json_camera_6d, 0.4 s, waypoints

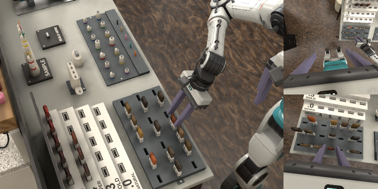R 113 78 1344, -40 66 64, -39 -75 53, 43. L 298 56 821, -1 59 81, -56 -68 48, 128. Camera 1991, 1 -59 -81
{"right": {"position": [0.113, 0.078, 1.344], "rotation": [-0.829, 0.039, -0.558, -0.394, -0.749, 0.533], "gripper": 0.043}, "left": {"position": [0.298, 0.056, 0.821], "rotation": [-0.831, 0.445, -0.334, -0.556, -0.676, 0.484], "gripper": 0.128}}

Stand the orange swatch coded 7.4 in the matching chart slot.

{"right": {"position": [0.112, 0.099, 1.372], "rotation": [-0.832, 0.044, -0.553, -0.395, -0.746, 0.536], "gripper": 0.003}, "left": {"position": [0.298, 0.056, 0.821], "rotation": [-0.831, 0.444, -0.334, -0.556, -0.676, 0.484], "gripper": 0.128}}
